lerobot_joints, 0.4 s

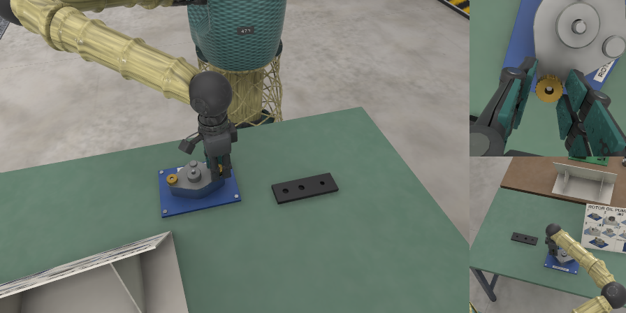R joints 111 40 67 106 102 76 139, 731 -140 83, 2 0 -100, -98 -21 -2, 34. Torso joints 531. Camera 1170 -133 664, -63 5 -78, 11 99 -2
{"j1.pos": 111.1, "j2.pos": 40.3, "j3.pos": 66.5, "j4.pos": 105.8, "j5.pos": 102.2, "j6.pos": 76.3, "j7.pos": 139.0, "grip.pos": 30, "t1.pos": 531.0}

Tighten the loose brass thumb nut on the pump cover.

{"j1.pos": 109.8, "j2.pos": 41.0, "j3.pos": 70.1, "j4.pos": 105.5, "j5.pos": 102.1, "j6.pos": 79.4, "j7.pos": 102.7, "grip.pos": 34, "t1.pos": 530.6}
